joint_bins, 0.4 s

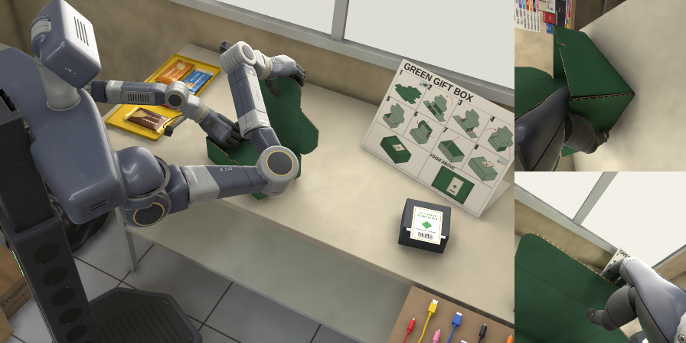R joints 12 87 -67 83 36 -86 56, 621 -8 285, 29 -1 -96, 95 6 29, 40, tips 15 19 124, 21 74 125, 4 74 125, -12 75 122, -27 77 109. L joints 59 55 -95 96 66 -40 -67, 533 127 20, 61 4 -79, -5 100 1, 6, tips 12 -33 124, 21 -54 124, 4 -53 125, -13 -53 121, -27 -53 109. Torso joints 516. Base. Camera -228 -1014 1263, 43 56 -71, 81 -59 2

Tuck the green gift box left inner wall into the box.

128 128 128 129 128 128 128 83 128 132 128 128 125 128 128 124 128 128 124 128 128 124 128 125 129 128 130 114 124 139 0 129 118 123 128 134 125 128 130 127 128 130 127 128 128 128 128 128 128 128
